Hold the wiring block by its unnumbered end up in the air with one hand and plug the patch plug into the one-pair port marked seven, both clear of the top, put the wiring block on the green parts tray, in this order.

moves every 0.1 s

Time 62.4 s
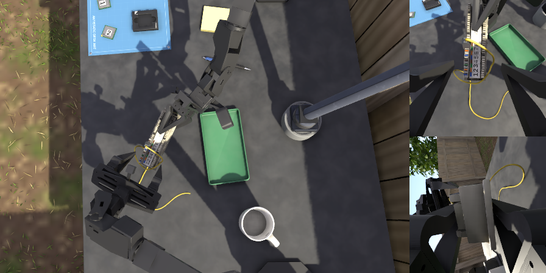C578 R470723296434529431519596522026 L459715279529565570592500461065

L504523507
L505518511
L505513512
L504506510
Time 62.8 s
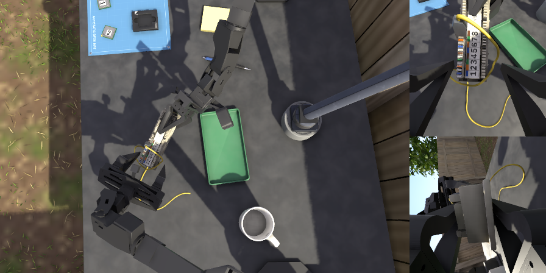C578 R470723296434529431519596522026 L460722280530565570592499461065

L502502506
hold
hold
L495498500501498502500
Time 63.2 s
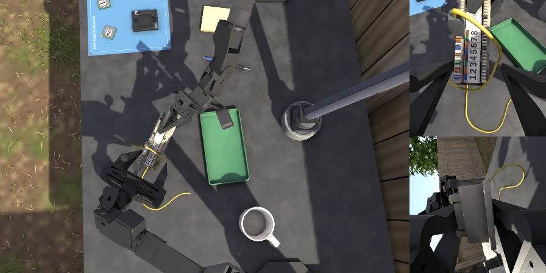C578 R470723296434529431519596522026 L461724282530564570592499461065

L491499498501497503460
L490498498501497503460
L492497498501497502460
L495497499500498501460
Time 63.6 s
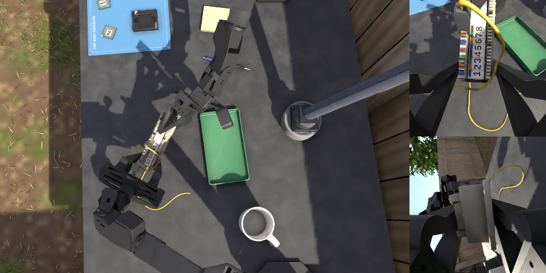C578 R470723296434529431519596522026 L459724281527565571593500464043

L497496500500499501460
L498496500500499501490
L498496500500499501490
L498496500500499501490
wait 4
R496480499496501502534
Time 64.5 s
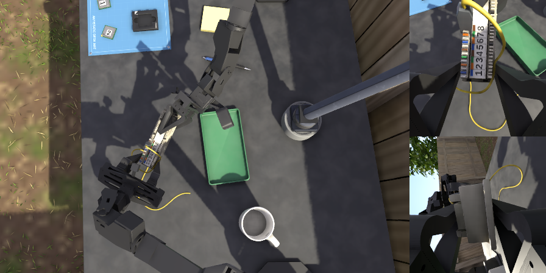C578 R470723296434529431519596522027 L459724281527565571593501464041

hold
hold
hold
hold
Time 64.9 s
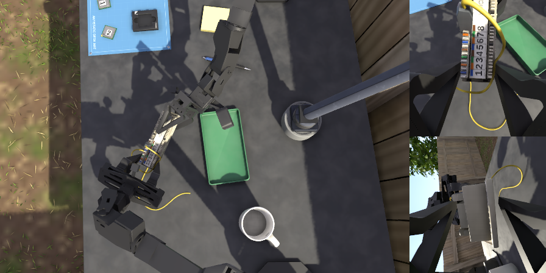C578 R470723296434529431519596522060 L459725281527566571593500464041

hold
R500479502
R505477507
R515473518
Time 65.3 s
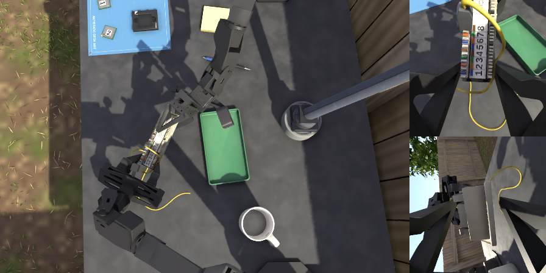C578 R471723298433529431519596522060 L459725281527566570593500464041

R526467528
R532461537
R531456543
R524457543 L503495501500498501500
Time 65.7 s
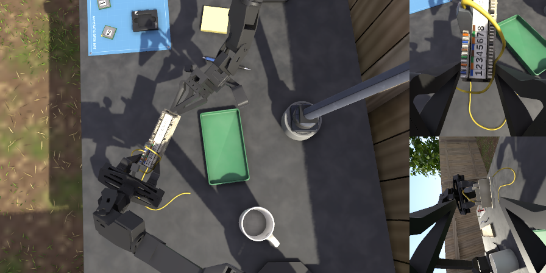C578 R479716308433528431518596521060 L459725281527566570593500464041

R515461537 L511497501499496501500
R508471526 L525497502497493502500
R505480515 L542493504495491504500
L556491506492488505500
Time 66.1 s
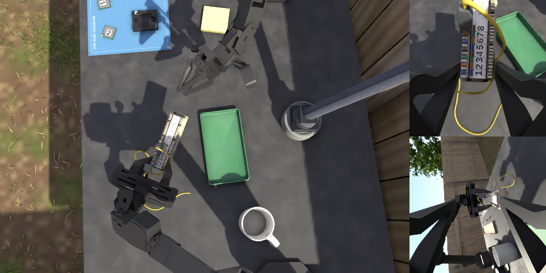C578 R483709317433527431518596521060 L467729281522570568596497472041

R500487504 L565494507490486505500
L568498506489485506500
L569501504489485506500
L564507503491486506500
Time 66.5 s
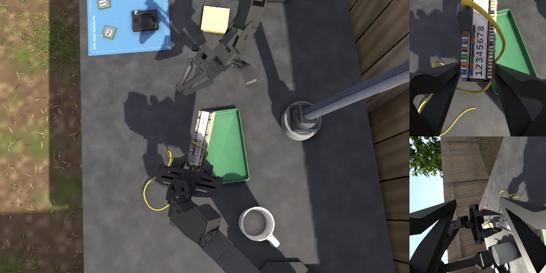C578 R483709317433527431518596521060 L490731282509580559599496490041

L556515502492488506500
L540520502495491505500
L522521502
L507515501
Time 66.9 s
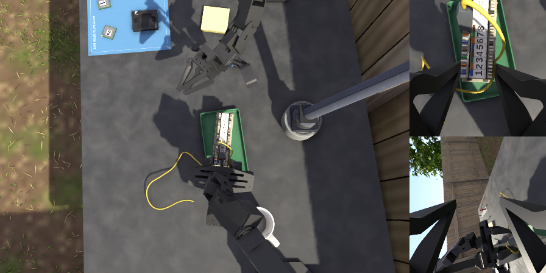C578 R483709318433527431518596521060 L503739283501584554600499500041

hold
hold
hold
L499498502
L500501502
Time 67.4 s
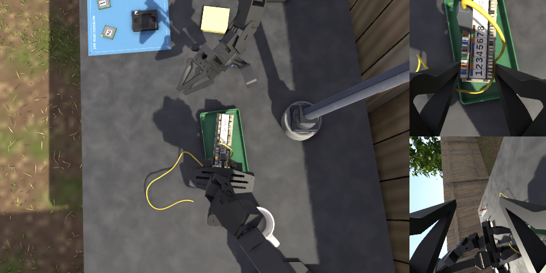C578 R483709318433527431518596521060 L503741282500584554600500500041

L501506501500499500500
L503511501
L503514501499499499500
L503514502
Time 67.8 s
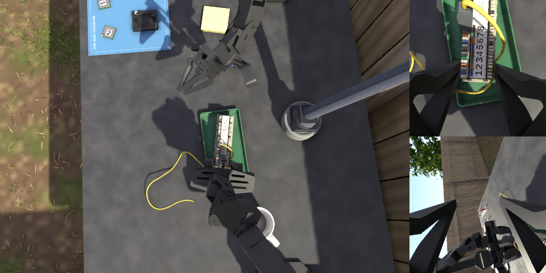C578 R483709318433527431518596521060 L504744282500585553600499501041

L502512502
L501510502501499500500
L500508502
L500506502
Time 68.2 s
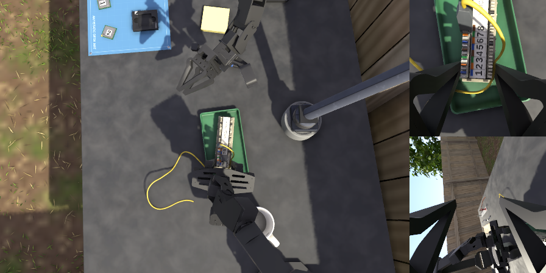C578 R483709318433527431518596521060 L504749282500585553600499501041

hold
hold
hold
hold
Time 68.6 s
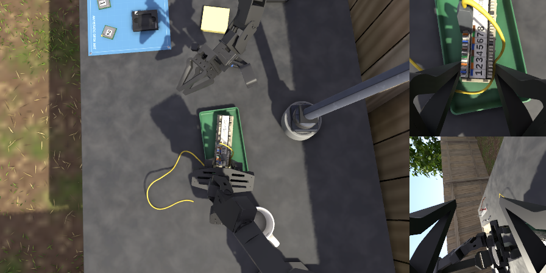C578 R483709318433527431518596521060 L504749283500584554600499502041

L502504498499500500514
hold
hold
hold
L500495501
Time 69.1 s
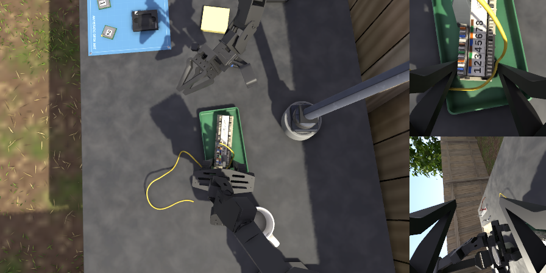C578 R483709318433527431518596521060 L504750282500585553600498502055

L500489501
L500477502
L498461502
L494445502
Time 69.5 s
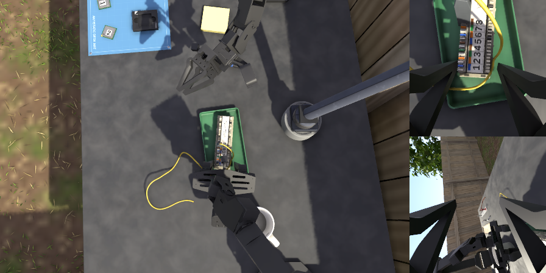C578 R483709318433527431518596521060 L505747281501586551600496504055

L489436498
L484434494
L482437491
L484445492
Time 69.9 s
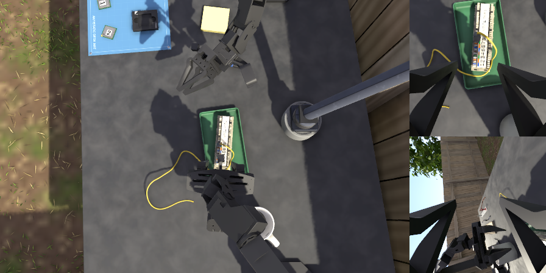C578 R483709318433527431518596521060 L502730279502586552600496503055

L487455494
L490466496
L493476499
hold
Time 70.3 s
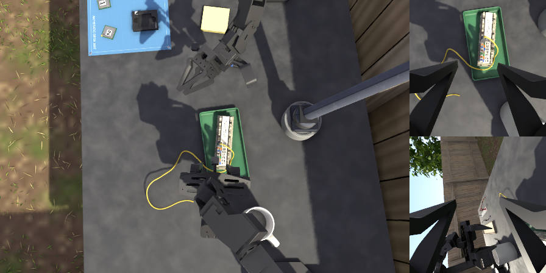C578 R483709318433527431518596521060 L499721277502586551600497502055

hold
hold
hold
hold
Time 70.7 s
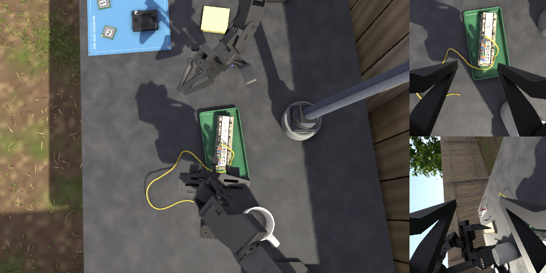C578 R483709318433527431518596521060 L499721277502586551600497502055

hold
hold
L497487502
hold
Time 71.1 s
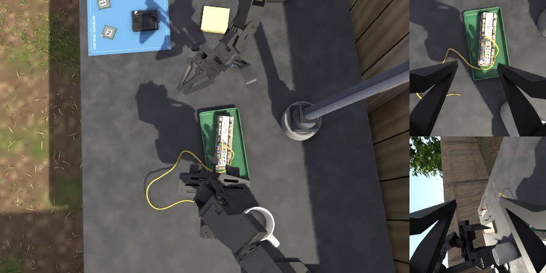C578 R483709318433527431518596521060 L499721277502586551600497502055

done
